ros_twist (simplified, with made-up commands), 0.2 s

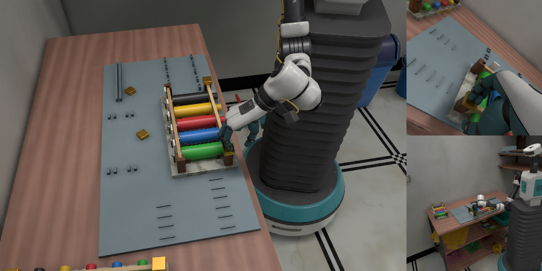R 497 -262 926, 1 -2 -100, 31 -95 2, 34, tips 15 22 125, 24 71 126, 6 71 125, -10 40 66, -22 39 60. Base. Camera 1118 -248 1621, -67 -12 -73, -17 99 -1

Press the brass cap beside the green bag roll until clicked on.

twist: {linear: {x: 0.009, y: -0.003, z: 0.071}, angular: {x: 0.00, y: 0.00, z: 0.00}}
gripper: {position: 0.038}
thumb: {thumb_x: 0.000, thumb_y: 0.000, thumb_z: 0.000}
index: {index_x: 0.000, index_y: 0.000, index_z: 0.000}
middle: {middle_x: 0.000, middle_y: 0.000, middle_z: 0.000}
ring: {ring_x: 0.000, ring_y: 0.000, ring_z: 0.000}
little: {little_x: 0.000, little_y: 0.000, little_z: 0.000}
cmd_vel: {linear: {x: 0.000, y: 0.000}, angular: {z: 0.00}}
